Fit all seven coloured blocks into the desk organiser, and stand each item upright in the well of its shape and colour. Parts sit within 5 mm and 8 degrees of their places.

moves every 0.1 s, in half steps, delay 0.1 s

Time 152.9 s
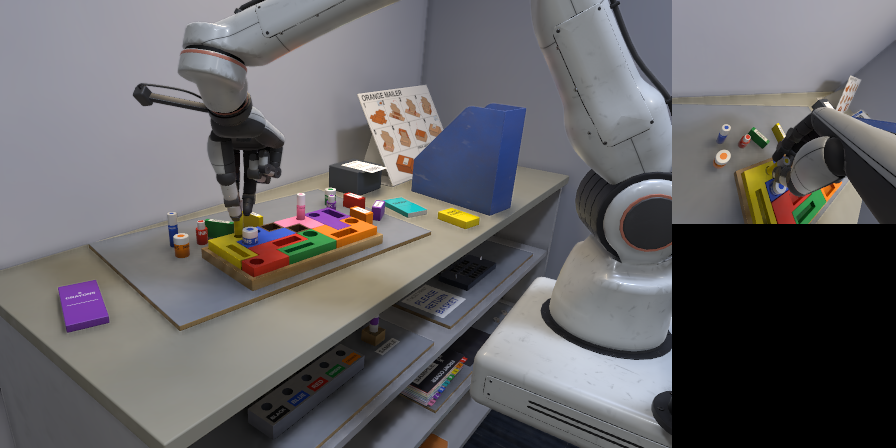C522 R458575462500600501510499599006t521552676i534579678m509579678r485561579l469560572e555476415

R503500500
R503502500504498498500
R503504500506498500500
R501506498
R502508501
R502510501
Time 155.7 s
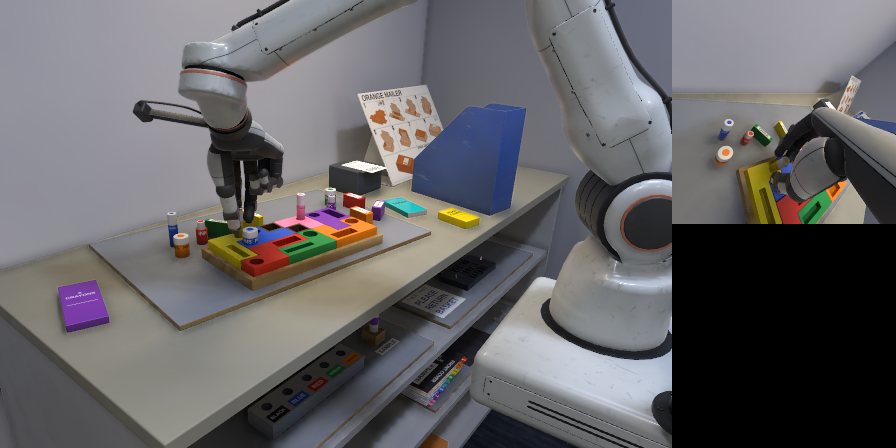C522 R457580462501600503509497600026t521543677i533590678m509590678r486558592l469555584e554477415

R500450503
R495440503
R476450506
R457474511
R432490516497502500500
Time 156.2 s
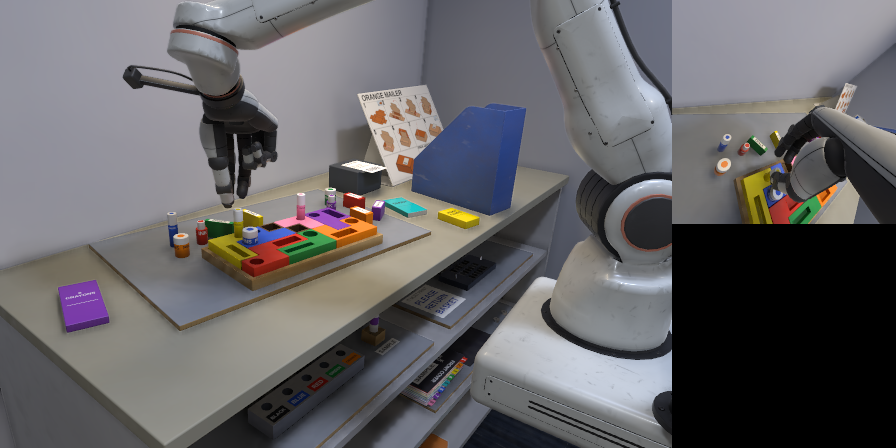C522 R454568463500600503509497600026t521543677i533590678m509590678r486558593l470555585e555476415

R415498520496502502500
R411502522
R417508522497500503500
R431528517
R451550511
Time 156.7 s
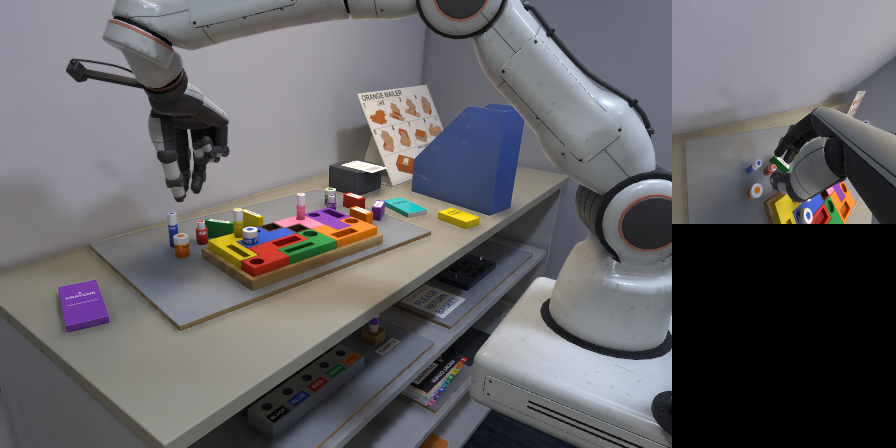C522 R431569468500600500511500599026t521543677i533590678m509590678r486558593l470555585e536491418

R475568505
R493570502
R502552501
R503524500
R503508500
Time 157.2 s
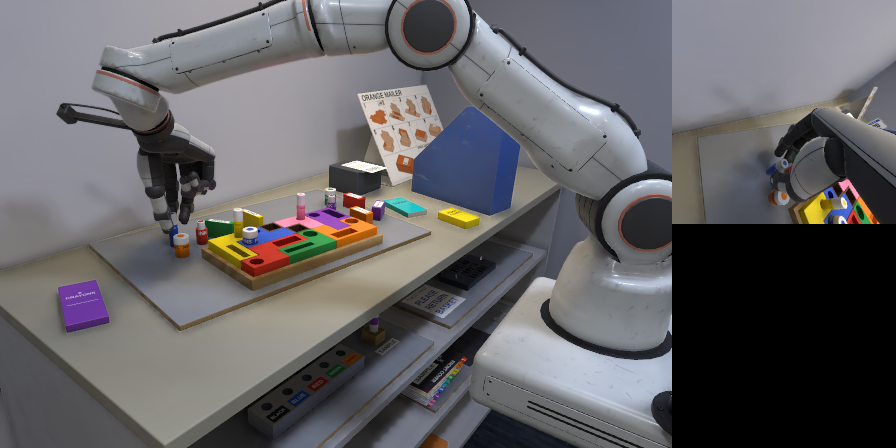C522 R426584469500600501510500599026t521543677i533590678m509590678r486558593l470555585e528500420

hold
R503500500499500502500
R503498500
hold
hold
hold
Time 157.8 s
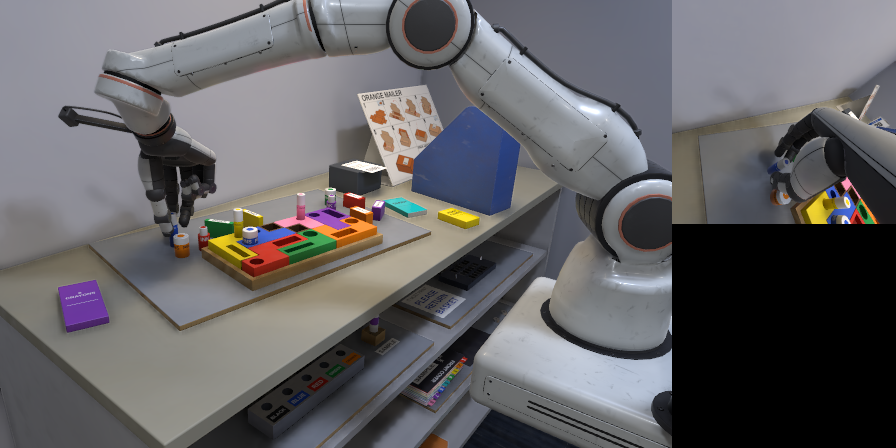C522 R426585469499600500510500599026t521543677i533590678m509590678r486558593l470555585e528500420

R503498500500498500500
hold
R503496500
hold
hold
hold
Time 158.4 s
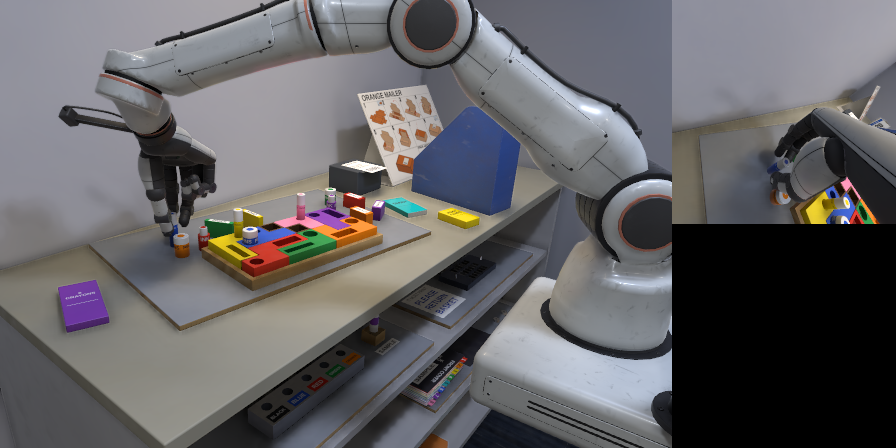C522 R426585469499600500509500600026t521543677i533590678m509590678r486558593l470555585e529499420

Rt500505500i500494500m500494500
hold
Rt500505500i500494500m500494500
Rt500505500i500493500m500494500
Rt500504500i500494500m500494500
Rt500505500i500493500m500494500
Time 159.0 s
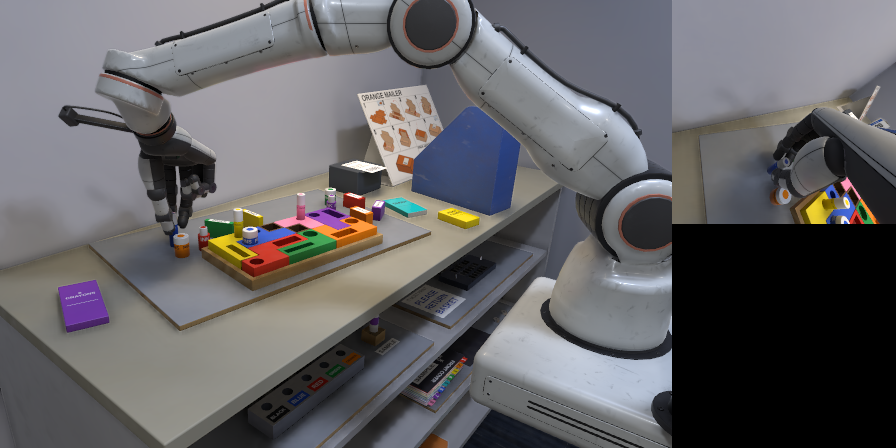C522 R426585469499600500509500600011t521550677i533582679m509582678r486558593l470555585e529499420

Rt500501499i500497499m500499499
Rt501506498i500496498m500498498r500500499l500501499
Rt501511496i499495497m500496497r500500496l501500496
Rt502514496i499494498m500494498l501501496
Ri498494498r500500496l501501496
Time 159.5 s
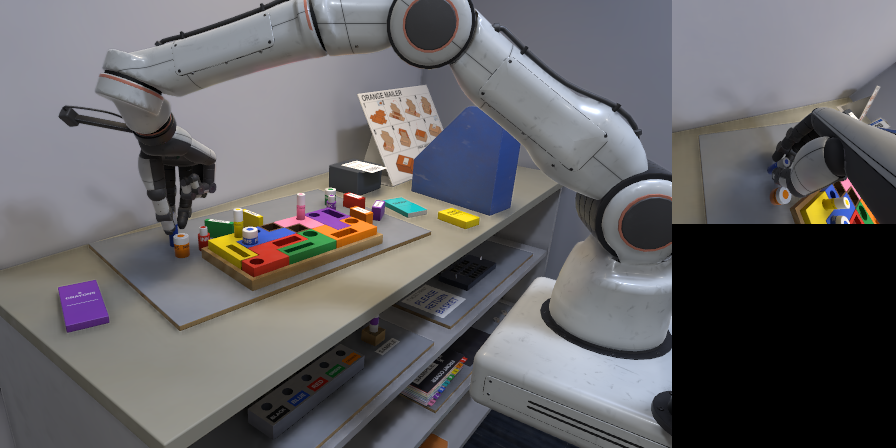C522 R426585469499600500509500600007t521551676i534579678m509579677r486558591l470555582e529500420

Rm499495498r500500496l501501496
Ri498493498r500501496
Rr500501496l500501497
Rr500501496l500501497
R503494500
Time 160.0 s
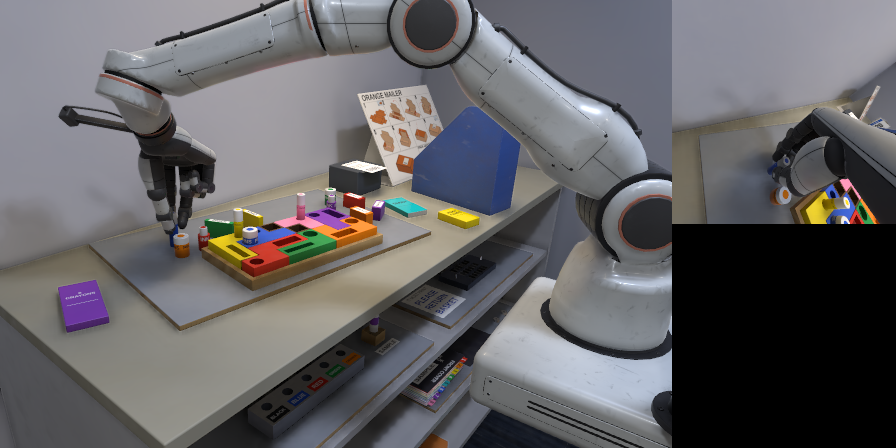C522 R426585469499600500509500600006t521552676i534579679m508579678r486558585l470557577e529499420

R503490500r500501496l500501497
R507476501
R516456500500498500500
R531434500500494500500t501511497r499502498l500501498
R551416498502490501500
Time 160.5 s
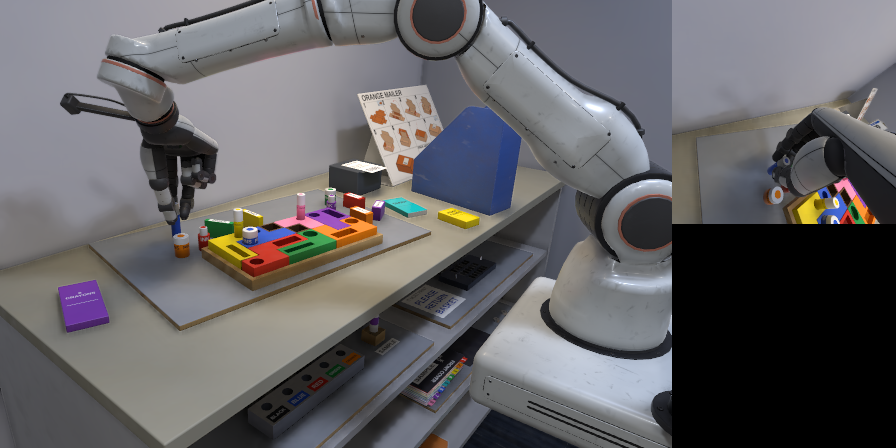C522 R428579469499600500508500600006t521552676i534579679m508579678r486559581l469558573e531497420

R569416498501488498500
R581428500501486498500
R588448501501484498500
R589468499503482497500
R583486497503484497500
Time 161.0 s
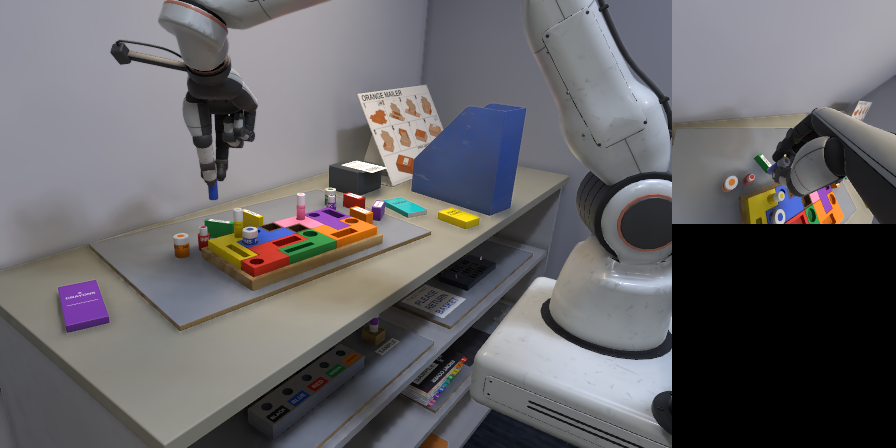C522 R448561469499600502495498600006t521552676i534579679m508579678r486561579l469559572e553478417

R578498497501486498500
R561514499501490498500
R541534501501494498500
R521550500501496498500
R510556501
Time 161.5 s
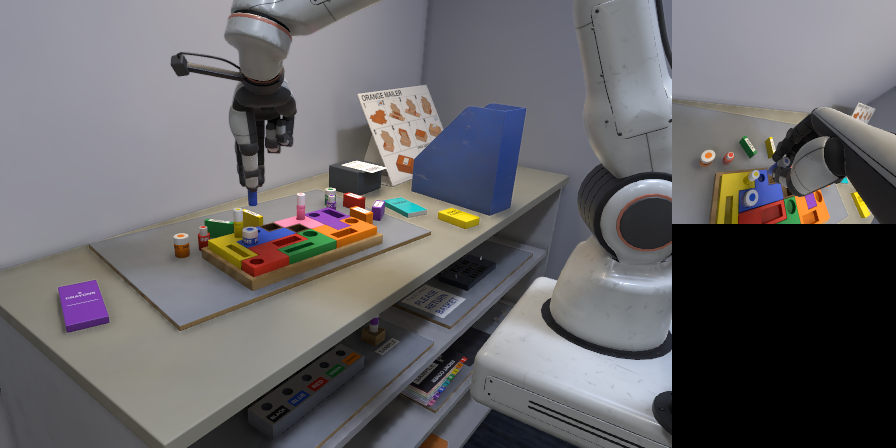C522 R464565468499600504484496599006t521552676i534579679m508579678r486561579l469559572e570469415

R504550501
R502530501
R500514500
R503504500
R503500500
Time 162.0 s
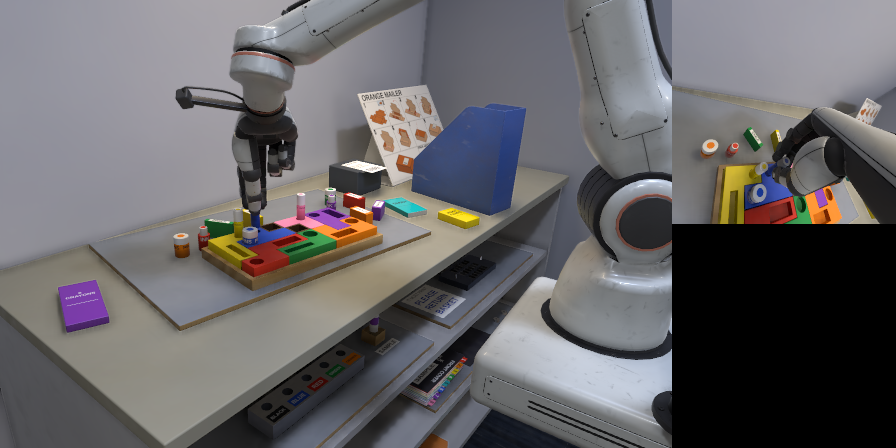C522 R464575468500600504484496599006t521552676i534579679m508579678r486561579l469559572e567470415

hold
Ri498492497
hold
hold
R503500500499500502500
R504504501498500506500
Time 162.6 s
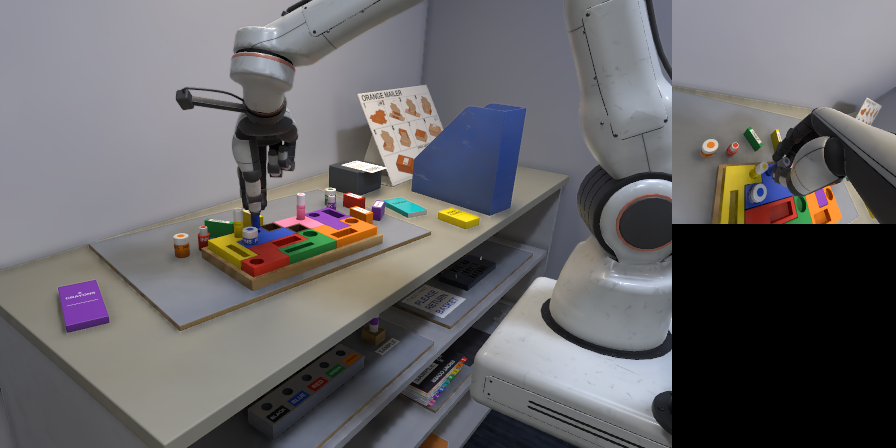C522 R464575468500600504484496599006t521552676i533579678m508579678r486561579l469559572e567470415

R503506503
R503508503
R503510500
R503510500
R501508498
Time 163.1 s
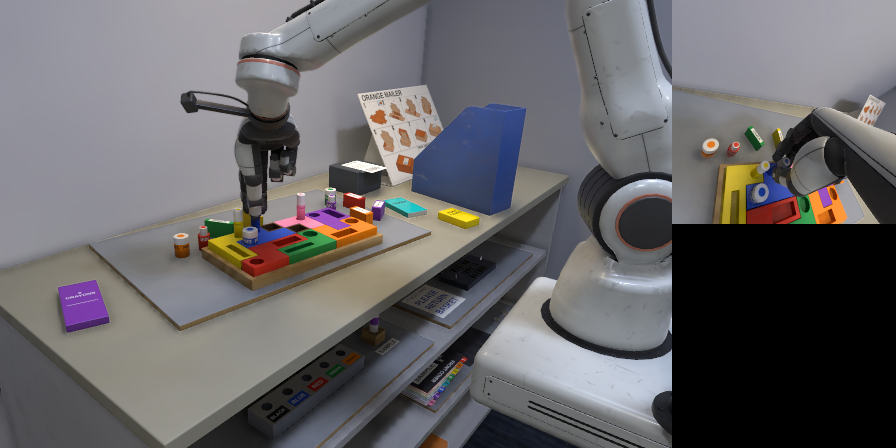C522 R464577469497600503484497599006t521552676i533579678m508579678r486561579l469559572e568470416

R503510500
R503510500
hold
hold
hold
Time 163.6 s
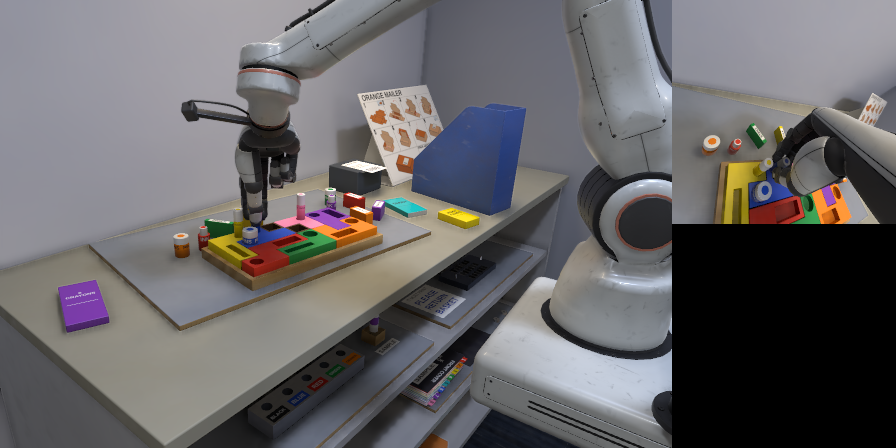C522 R464580468497600503484497599006t521552676i533579678m508579678r486561579l469559572e566471416

Rt500507498i499495498m500498499
Rt500501500i500499500m500499500
Rt500499500i500501500m500501500
R503500500t500499500i500502500m500501500
Rt500498500i500502500m500502500
Rt500498500i500503500m500503500
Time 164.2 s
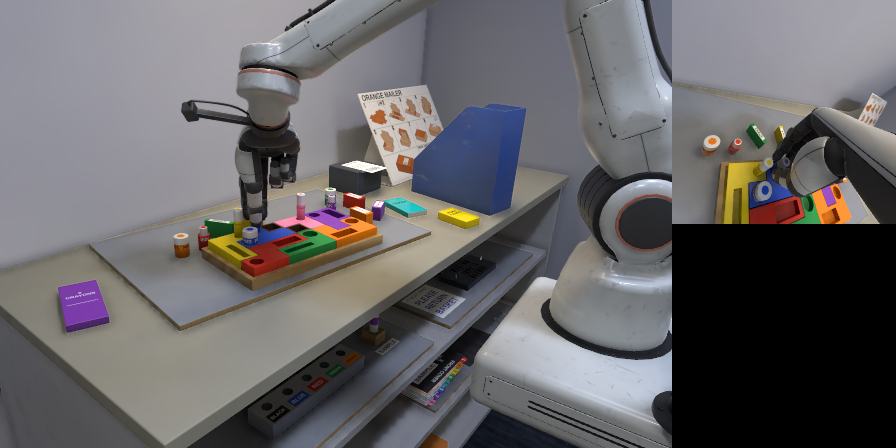C522 R464580468497600503484497599010t521550677i534581679m508580678r486561579l469559572e566471416

R502498501t500493500i500510500m500509500r500498503l501498503
Rt501495500i500507500m500507500r500499505l500498505
Rt501497500r501496507l501497508
Rr500498508l501498507
R503492500i500499499r500500506l501500504
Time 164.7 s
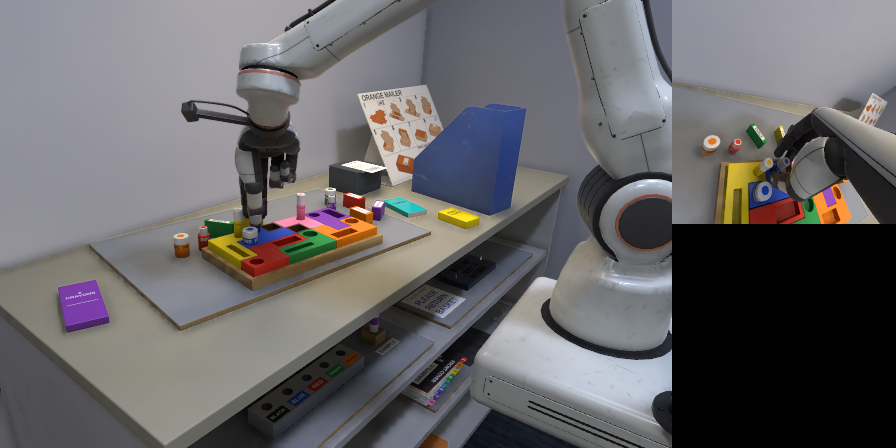C522 R464580468497600503484497599023t521544677i534589679m509588678r486557586l469556579e566471416

R503478500r500500506l501500502
R503464500r500500503l501500502
R503460500r500500503l500500502
R503468500r500500502l500500502
R502484501l500500502
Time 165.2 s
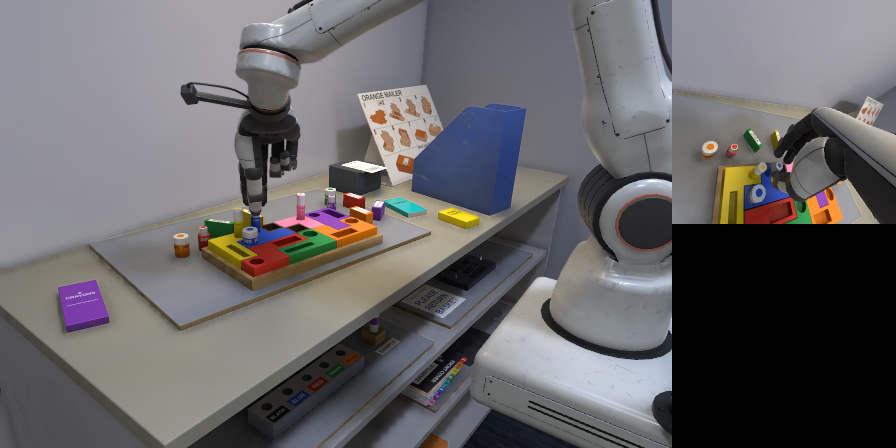C522 R464573468497600503484497599023t521544677i534588678m509588678r486557593l469556583e569470415

R502494501
hold
hold
R494488498t500496500i500505500m500505500
R484480494500496500500t500494500i500507500m500507500
R461478488498490499500t500494500
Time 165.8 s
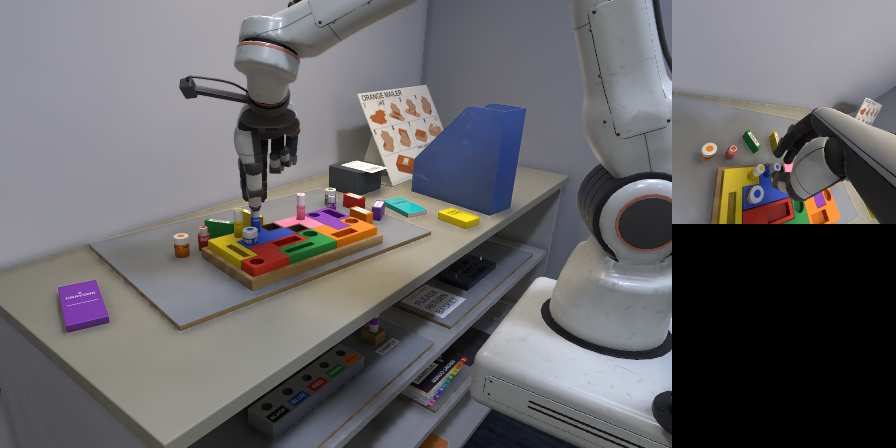C522 R464571468497600503484497599025t521543677i534589678m509589678r486557594l469556585e569470415

R435482482497484500500
R413490476497480500500
R404502472498478499500
R411530472498478499500
R423556477497480500500
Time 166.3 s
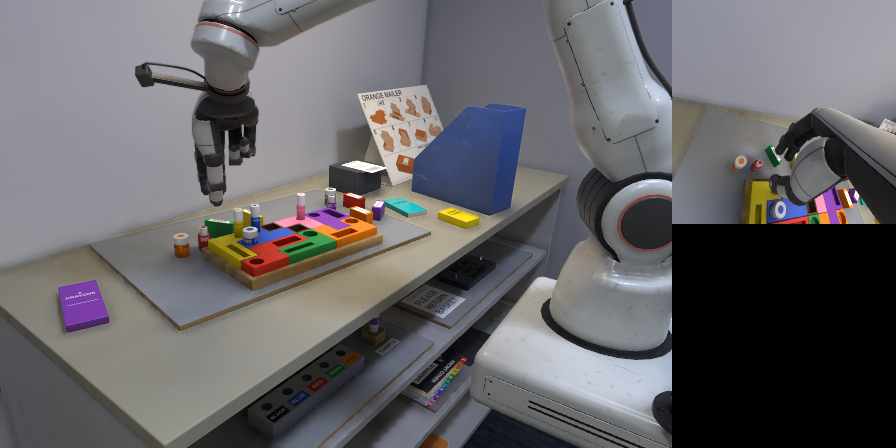C522 R445568463499600501469499595036t521538677i534595678m509595678r486557594l469556585e558475416

R449578486497488503500
R475584492499494504500
R494566498
R500536500
R503512500
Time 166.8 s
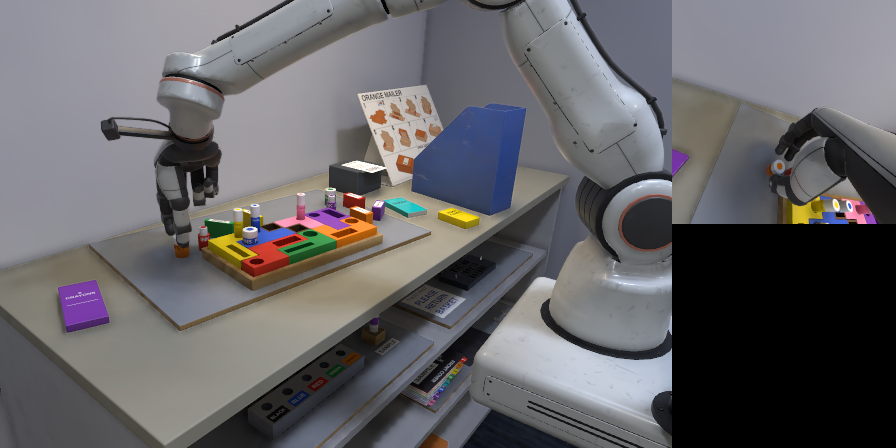C522 R432587459500600500459500591036t521538677i534595678m509595678r486557594l469556585e545483417

R503504500
R503500500
hold
hold
hold
R504498501500498500500
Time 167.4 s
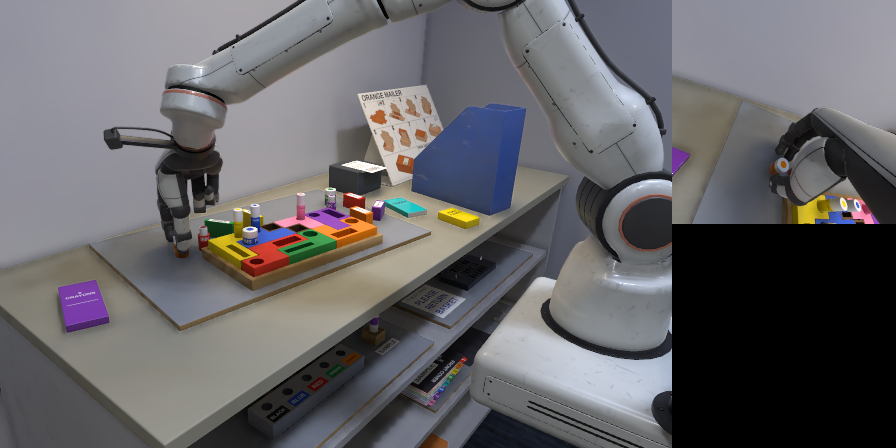C522 R432589459499600500459500591036t521538677i534595678m509595678r486557594l469556585e545483417

R506498502501498498500
R504498501
hold
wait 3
Rt500506500i500496500m500495500
hold
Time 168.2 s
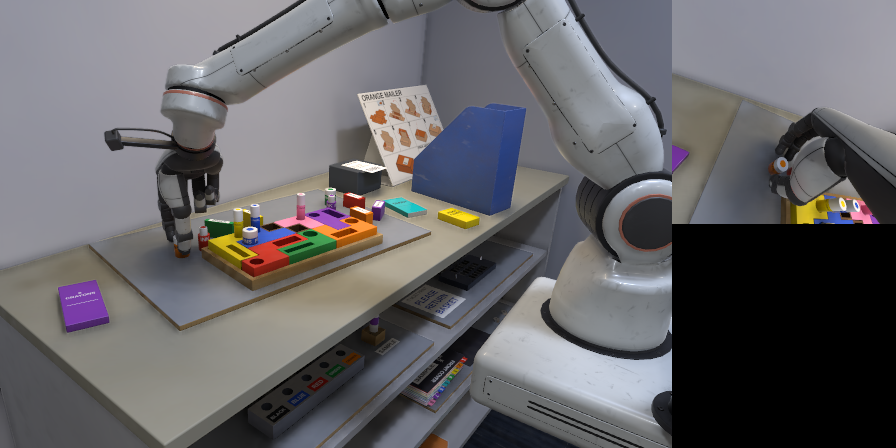C522 R433589459499600500459500591036t521538677i534595678m509595678r486557594l469556585e545483417

Rt500506500i500496500m500495500
Rt500504500i500496500m500495500
Rt500504500i500496500m500495500
Rt500504500i500496500m500495500
Rt500505500i500496500m500495500
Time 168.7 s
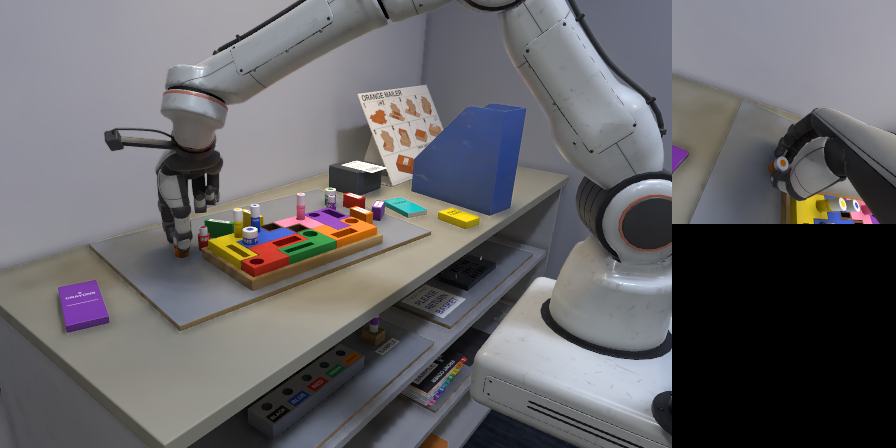C522 R433589459499600500459500591021t522546677i534589678m509587678r486557594l469556585e545483417

Rt500499499i500496500m500500499
Rt500504499i499499500m500498499r500500499
Rt500509497i499498499m500496498r500500496l501500497
Rt501511498l501501496
Rr500500496
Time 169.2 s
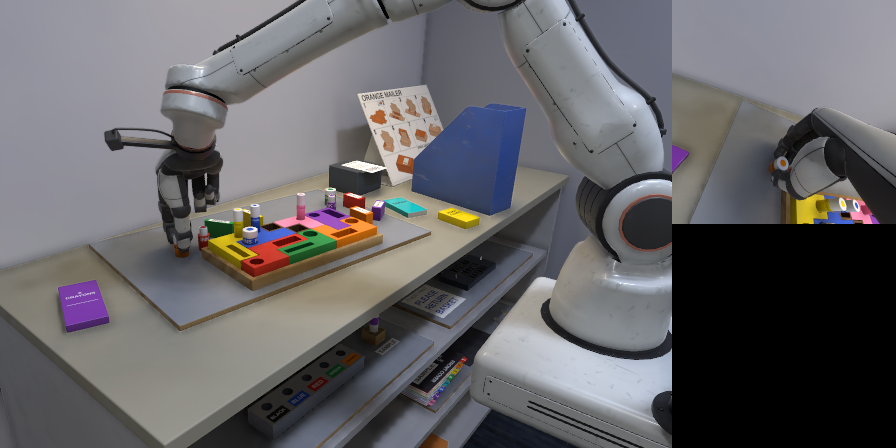C522 R433589459499600500459500591018t521547676i533587678m509586678r486557592l470556583e545483417

Ri499496499m500495498r500500496l501501496
Rr500500496
Rr500500496l501501497
Rt500509497r500501496l500501497
hold
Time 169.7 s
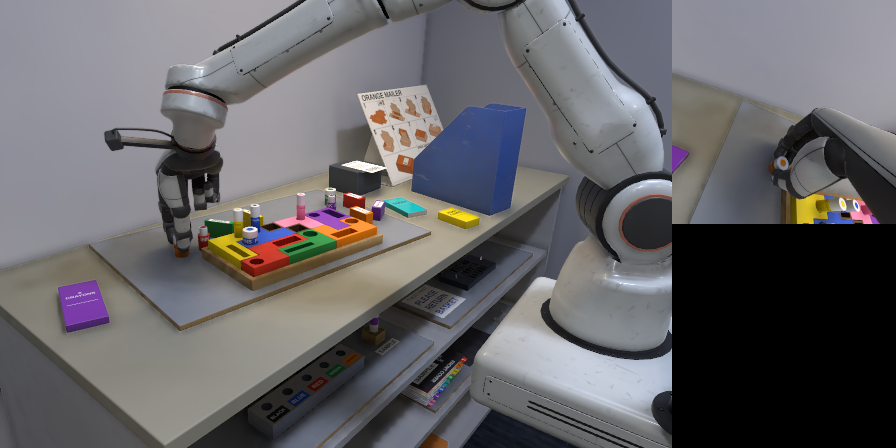C522 R433589459499600500459500591017t522548677i533587678m509586678r486557586l470558577e545483417

R503496500r499501496l500501497
R503490500
R504474501r499501497l500501497
R506452502
R516430506500504500500r500502498
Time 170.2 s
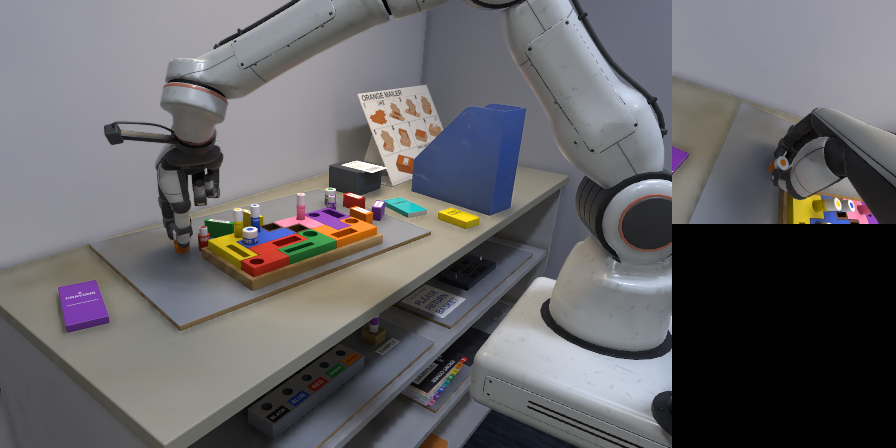C522 R433586459499600500459499591017t522548676i533587678m509586678r486558581l469559573e546482417

R529412512500508500500
R548412517498514499500r500502499
R567422522498520499500t501511497i500495498m500494497
R581446528500524500500t501512497i499494498m500493497
R586470531501524498500r499501500
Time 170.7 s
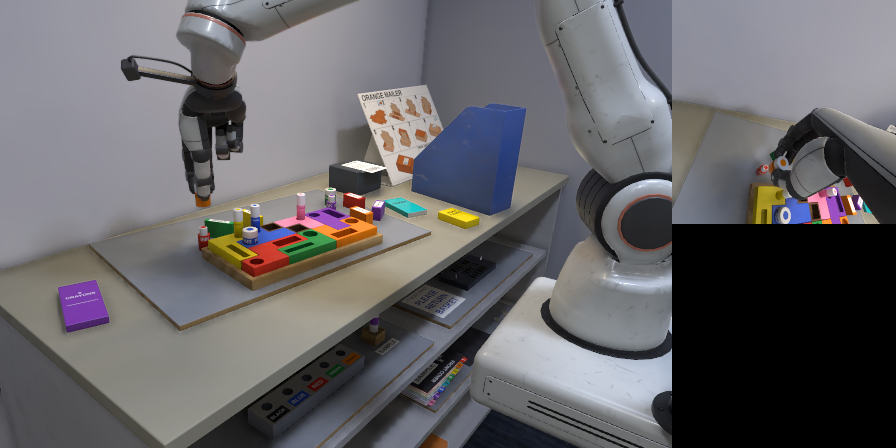C522 R445565463498600500470500595017t522548676i534586678m509585678r486560579l469559572e557475416

R591486532500526497500
R589496530500526497500
R591500532500526497500
R589500530500526497500
R591500532501528498500
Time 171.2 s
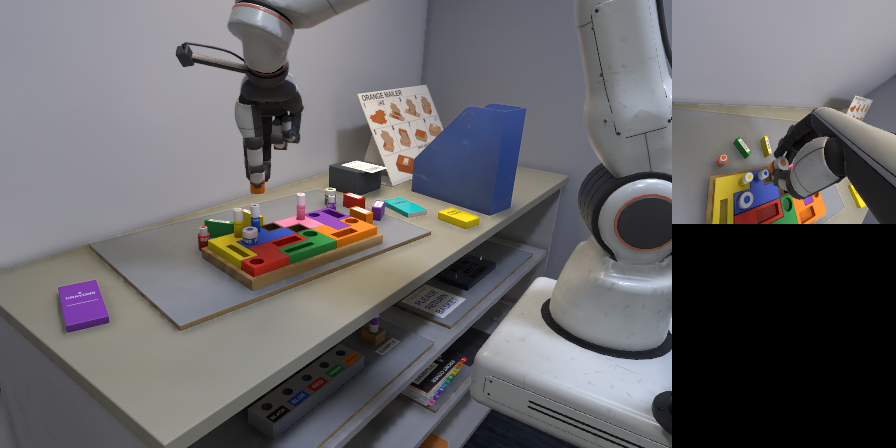C522 R468562471498600500493500600017t522548677i533586678m509585678r485561580l469559572e571469415

R589500530503526497500
R591502529501526496500
R588504529500526497500
R586518531500526497500
R586540531500526497500
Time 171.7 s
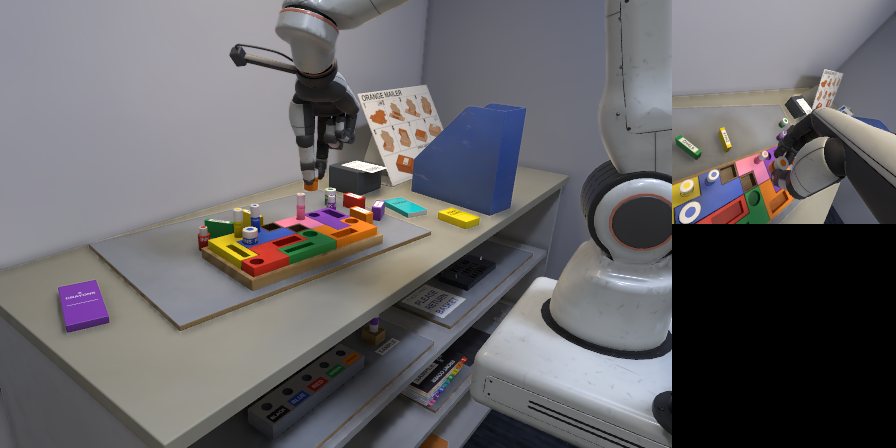C522 R491563480499600500517500598017t522548677i533586678m509585678r485561580l469559572e583466414

R578556526503524497500
R566566521503520497500
R545556514500514497500
R526538509
R512516505501502498500
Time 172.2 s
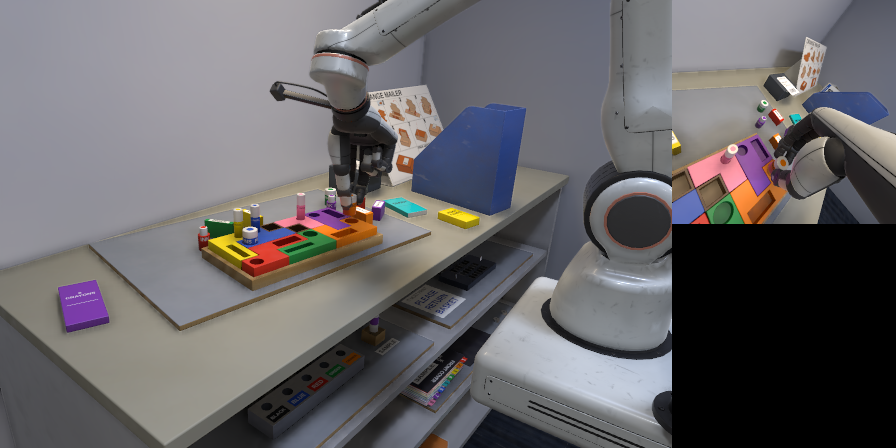C522 R508578485500600500534500594017t522548677i533586678m509585678r485561580l469559572e585466415

R504506501
hold
R501500498
hold
hold
hold
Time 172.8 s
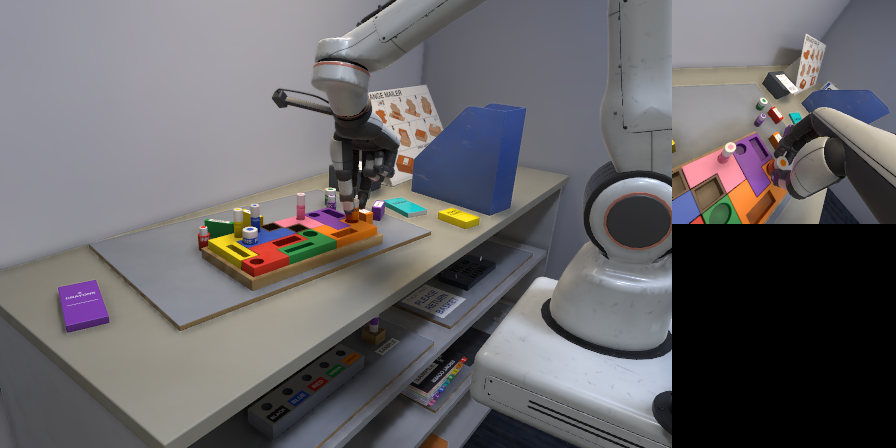C522 R509579486500600501535499594017t522548677i533586678m509585678r485561580l469559572e584466415

R501502498500502500500
R501504498502502501500
R501508498
R503510500
R503510500
R502510501
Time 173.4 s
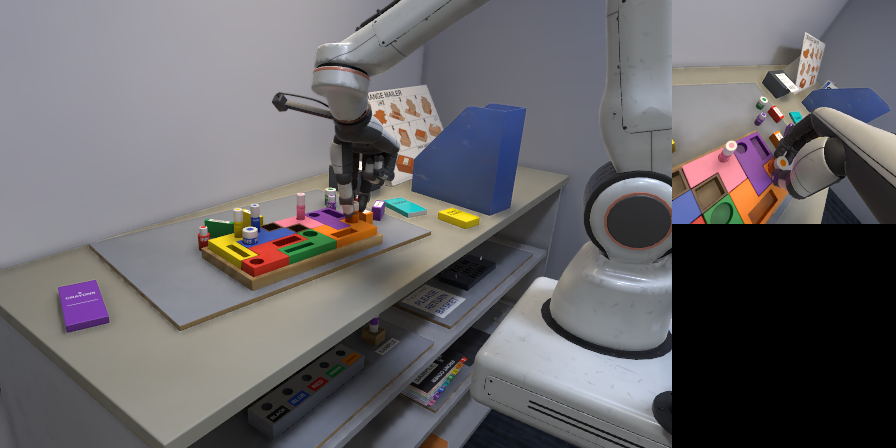C522 R509581485500600501535499593017t522548677i533586678m509585678r485561580l469559572e583466416

R500510500
R500510500
R501508498
hold
hold
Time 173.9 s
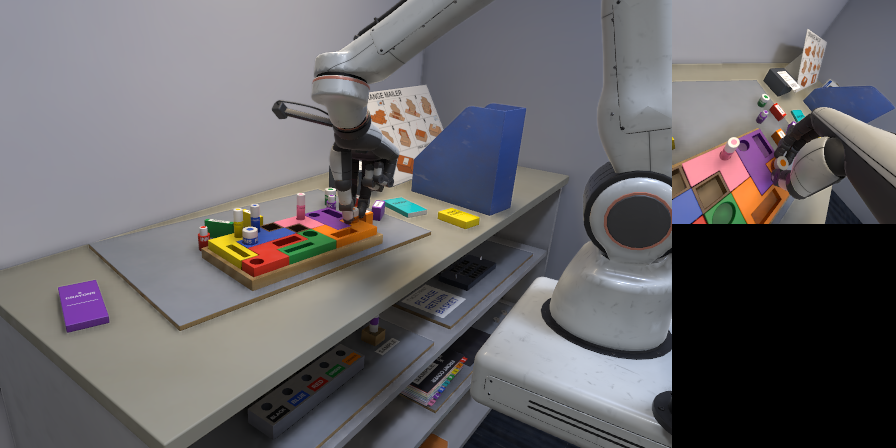C522 R509584485500600501536499593017t522548677i533586678m509585678r485561580l469559572e582466416

Rt500510497i500496499m500495498
Rt500504499i500498500m500498500
Rt500499500i500501500m500501500
Rt500499500
Rt500498500i499502500m500502500
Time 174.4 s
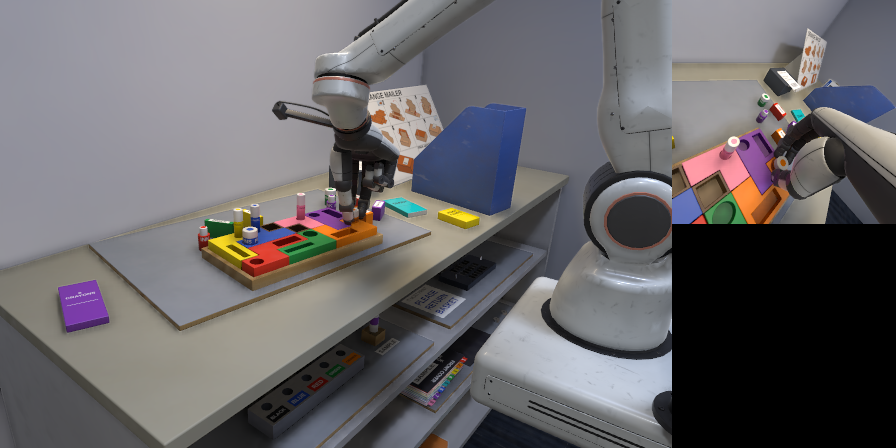C522 R509584485500600501535499593019t521547677i534587678m509586678r485561580l469559572e582466416

R502500501t500498500i500502500m500502500
Rt500495500i500505500m500505500r500500501l500500501
Rt500495500i500506500m500506500r500498506l500500504
Ri500503500r500498505l501497507
Rt500498500r500498509l501498505
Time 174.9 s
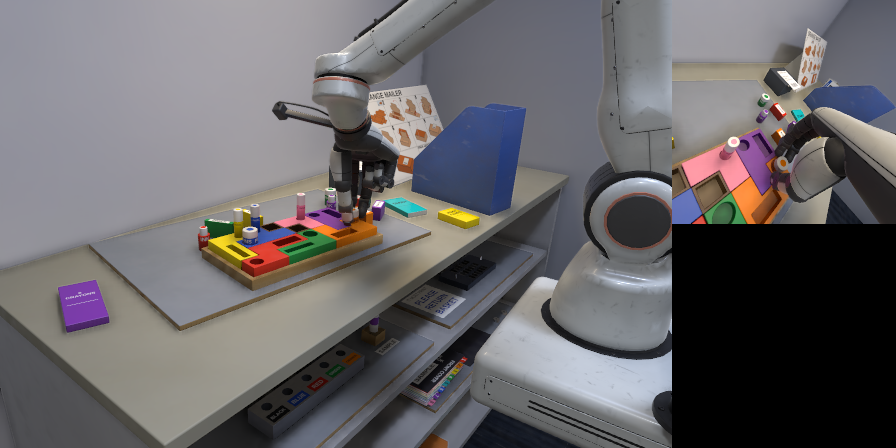C522 R509584485500600501535499593029t521542677i533593678m509592678r485560581l468559574e582466416

Rl502496505
R501490498r500499507l501499505
R500480500r500500503l501498504
R502466504500502500500r500500503l500500502
R502454510l500500502
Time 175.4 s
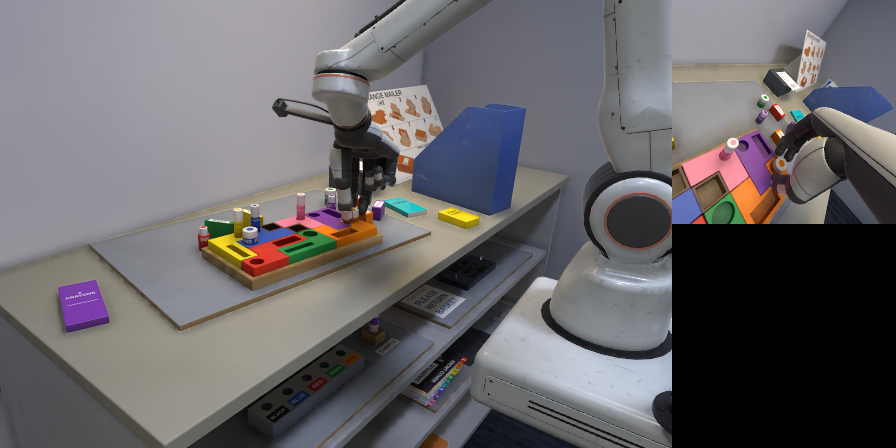C522 R509583485500600501536499593032t521540677i533593678m509594678r486558592l470555583e583466416

R505462525500506500500
R505480546500512500500
R506494570497518500500
R508500587499522502500
R508500596500524500500
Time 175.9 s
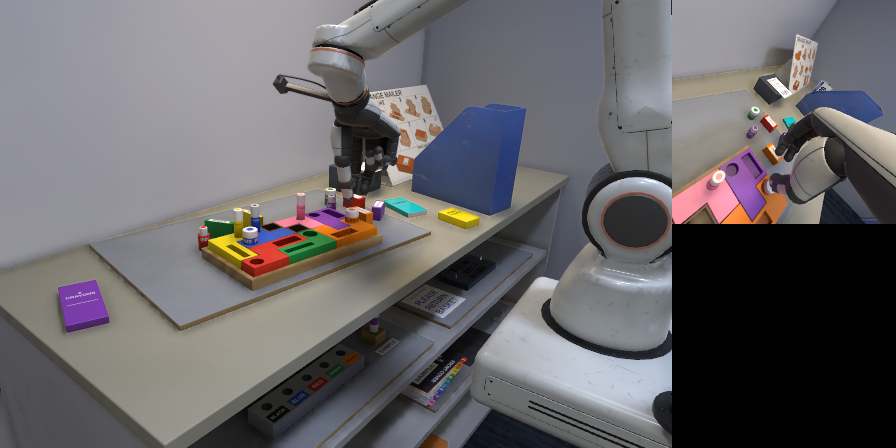C522 R509575495500600500544500590032t521540677i533593678m509594678r486558594l469555585e581467418

R508500596500524500500
R510504594502526501500
R510512594503524500500
R508530577503520500500
R505550556502514501500
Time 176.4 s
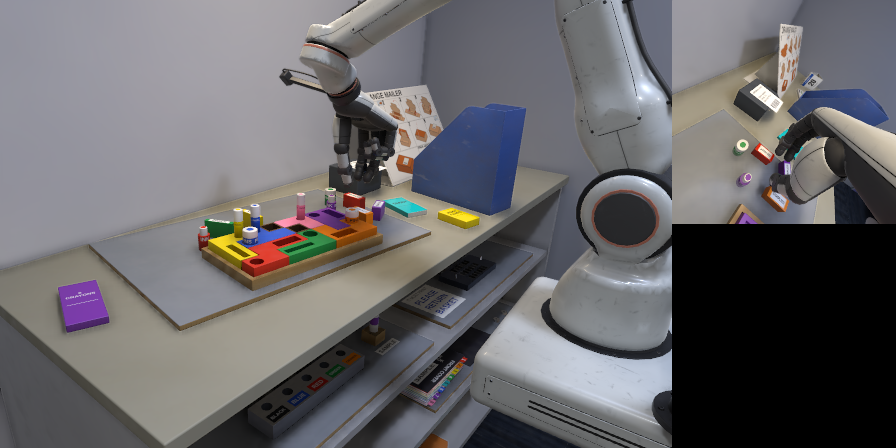C522 R511576521499600499563501578032t521540677i533593678m509594678r486558594l469555585e569473433

R504548532502508501500
R503532513503504500500
R502512501
R501504498
hold
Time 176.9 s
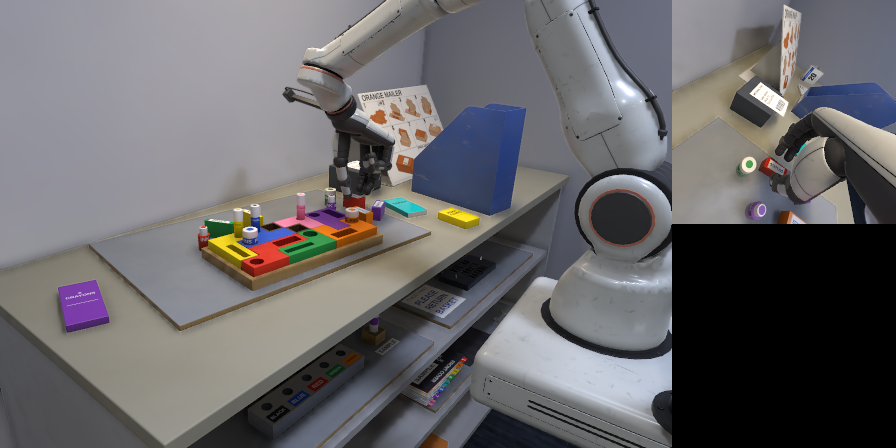C522 R512586530499600499569501572032t521540677i533593678m509594678r486558594l469555585e563478441

R500500497
hold
R501500498
hold
hold
R500502500
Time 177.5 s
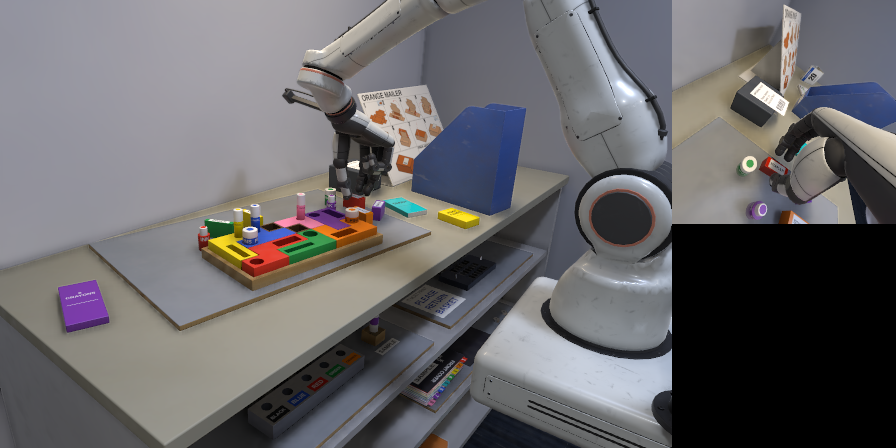C522 R512586530499600500569500573032t521540677i533593678m509594678r486558594l469555585e563478440

R500506500
R500512500
R503514500
R503512500
R501506498
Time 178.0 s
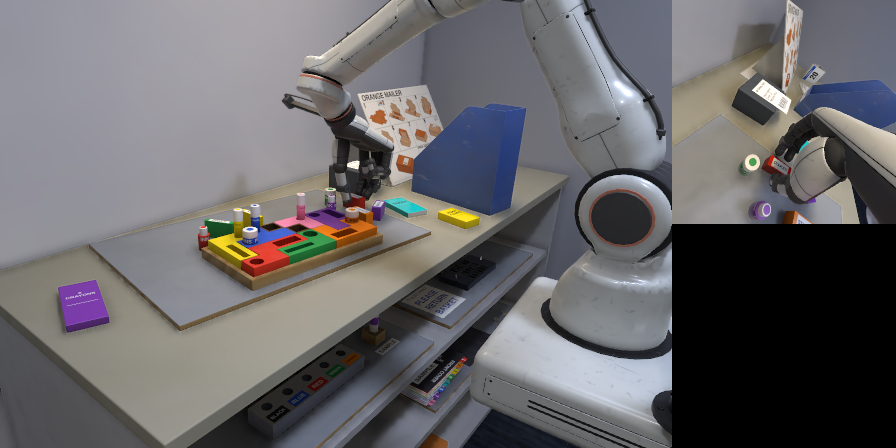C522 R512589530499600500569500573032t521540677i533593678m509594678r486558594l469555585e562479441

R501502498
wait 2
Rt500505500i500496500m500494500
hold
Rt500505500i500495500m500494500
Rt500505500i500495500m500494500
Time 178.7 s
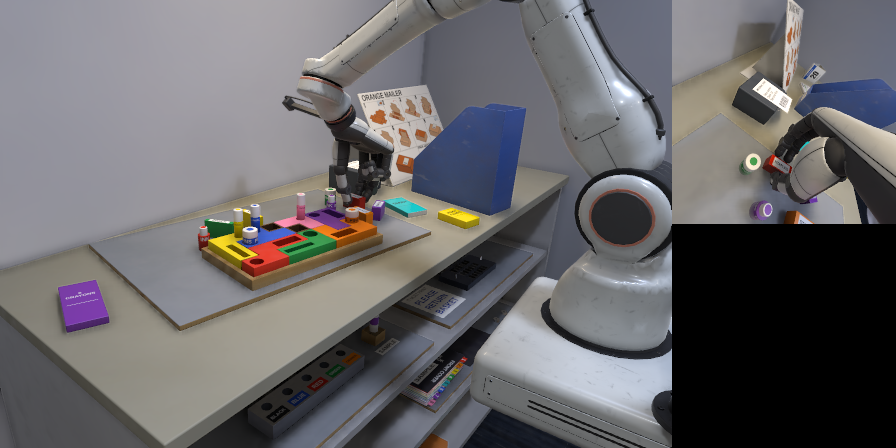C522 R512590530499600500569500573025t521543677i533590678m509589678r486558594l469555585e562479442

Ri500495500m500494500
Rt500505500i500495500m500494500
Rt500502499i500499500m500498499
Rt500507498i500498499m500497498r500500498l501500498
Rt501512496i499496498m499495496r500500496l501501496
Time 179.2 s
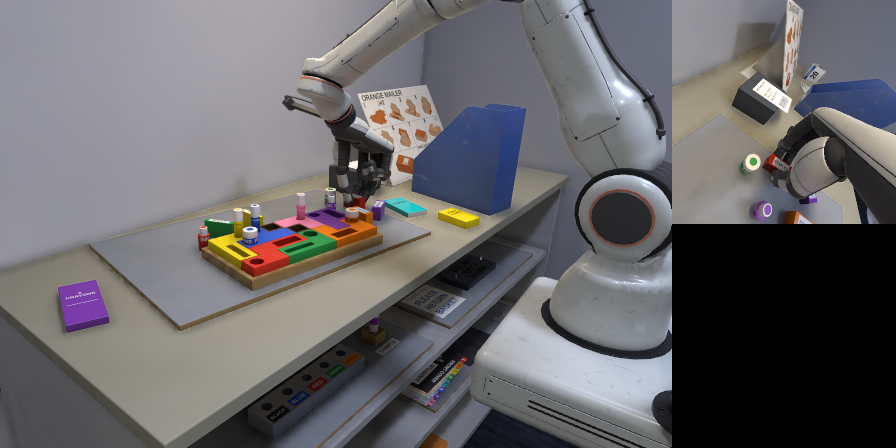C522 R512590530499600500569500573018t521546677i534585678m509584679r486558594l469555585e562479441

Rt501514496i499495498m499493497r500500496
Rr500500496l501501496
Rr500500496l501501496
Ri499494498r500501496
Rr500501496l500501497
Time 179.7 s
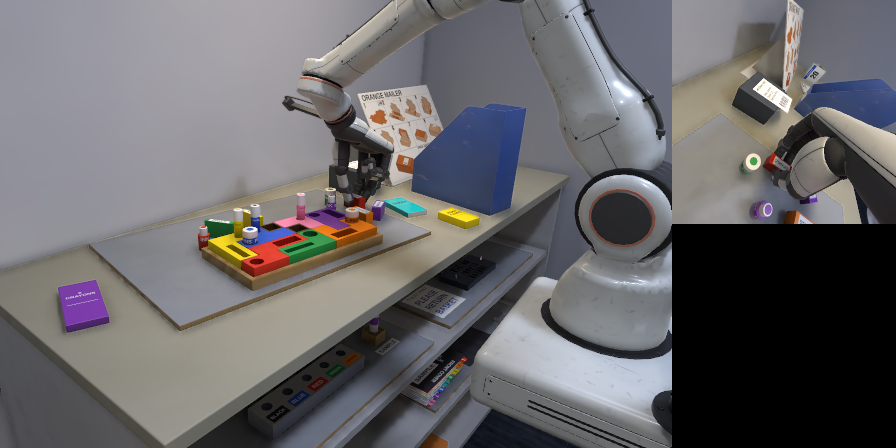C522 R512590530499600500569500573016t522548676i534585678m509584678r486558587l470557578e562479442

Rr500501496l500501497
R501494498
R500488497r500501496l500501497
R498470490500504500500
R494444482500512500500
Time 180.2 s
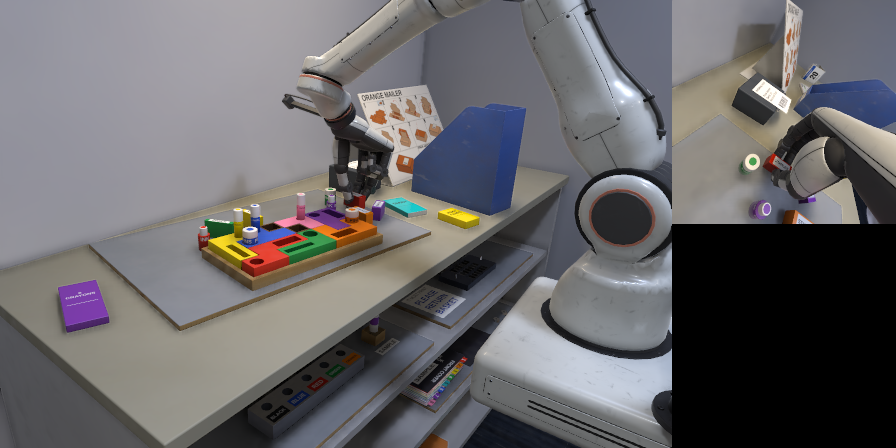C522 R512589529499600500569500572016t522547676i533585678m509584678r486559582l469558574e562479441

R489422470502520501500r499502498l500501499
R482410459500526500500
R479414451498530499500
R475434445498534499500
R475460445498534499500
